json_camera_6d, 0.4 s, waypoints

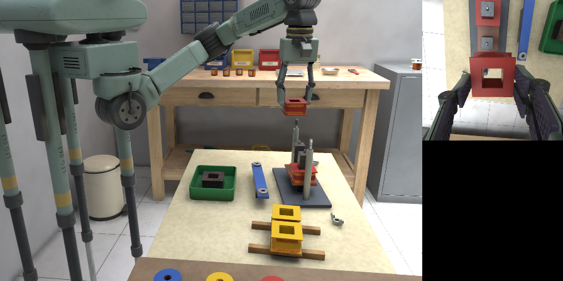R 214 -110 911, 0 94 34, -100 0 0, 55. Base. Camera 429, -1 -94 -33
{"arm": {"position": [0.214, -0.110, 0.911], "rotation": [-0.002, 0.342, -0.940, -1.000, 0.003, 0.003], "gripper": 0.055}, "base": [0.000, 0.000, 0.000]}

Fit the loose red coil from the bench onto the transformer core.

{"arm": {"position": [0.226, -0.059, 0.896], "rotation": [-0.027, 0.337, -0.941, -1.000, 0.004, 0.030], "gripper": 0.050}, "base": [0.000, 0.000, 0.000]}
